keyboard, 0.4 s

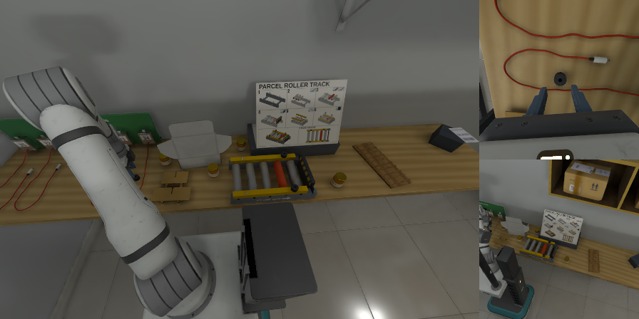R -496 679 493, -2 100 0, -26 0 97, 44. Base. Head -95 50. Camera 746, 0 77 64, 100 0 0

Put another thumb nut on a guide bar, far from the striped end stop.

> a7 f6 w3 q1 l1
